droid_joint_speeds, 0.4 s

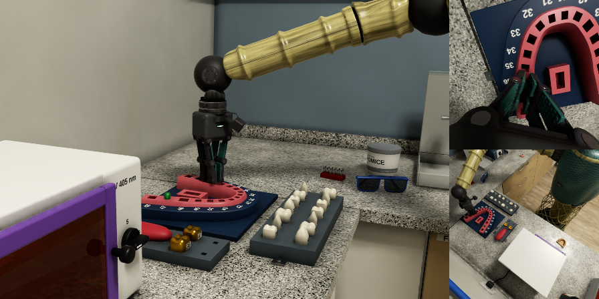R joints 109 30 53 75 -65 -70 -137, 904 -213 61, -1 1 -100, 13 99 1, 8. Torso joints 667. Base. Camera 117 578 380, 67 -71 -23, -72 -69 2

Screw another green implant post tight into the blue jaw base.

[0.04, -0.02, -0.08, 0.01, 0.06, 0.05, 0.77, 0.94, 0.000, 0.000, 0.000, 0.000]
